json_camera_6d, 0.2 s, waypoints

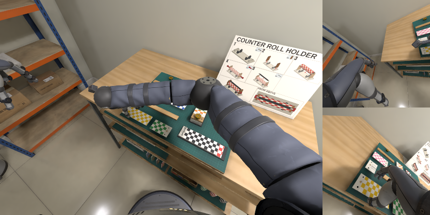R -134 10 639, 2 61 79, 52 -68 52, 64, tips 14 7 124, 24 86 125, 6 86 125, -10 40 66, -21 39 60. L -436 -50 412, 0 63 78, 6 78 -63, 96, tips 15 12 123, 23 -106 124, 6 -106 125, -10 -40 67, -21 -39 60. Base. Head -3 51. Camera 559, 0 -63 -78
{"right": {"position": [-0.134, 0.010, 0.639], "rotation": [-0.857, -0.399, 0.327, 0.516, -0.681, 0.520], "gripper": 0.064, "thumb": [0.014, 0.007, 0.124], "index": [0.024, 0.086, 0.125], "middle": [0.006, 0.086, 0.125], "ring": [-0.010, 0.040, 0.066], "little": [-0.021, 0.039, 0.060]}, "left": {"position": [-0.436, -0.050, 0.412], "rotation": [0.998, -0.045, 0.039, 0.059, 0.776, -0.628], "gripper": 0.096, "thumb": [0.015, 0.012, 0.123], "index": [0.023, -0.106, 0.124], "middle": [0.006, -0.106, 0.125], "ring": [-0.010, -0.040, 0.067], "little": [-0.021, -0.039, 0.060]}, "base": [0.000, 0.000, 0.000], "head": [-0.059, 0.891]}

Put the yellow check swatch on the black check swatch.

{"right": {"position": [-0.135, 0.014, 0.644], "rotation": [-0.857, -0.400, 0.325, 0.515, -0.682, 0.520], "gripper": 0.064, "thumb": [0.014, 0.007, 0.124], "index": [0.024, 0.086, 0.125], "middle": [0.006, 0.086, 0.125], "ring": [-0.010, 0.040, 0.066], "little": [-0.021, 0.039, 0.060]}, "left": {"position": [-0.436, -0.051, 0.412], "rotation": [0.998, -0.045, 0.039, 0.060, 0.775, -0.629], "gripper": 0.096, "thumb": [0.015, 0.012, 0.123], "index": [0.023, -0.106, 0.124], "middle": [0.005, -0.106, 0.125], "ring": [-0.010, -0.040, 0.066], "little": [-0.021, -0.039, 0.060]}, "base": [0.000, 0.000, 0.000], "head": [-0.058, 0.891]}
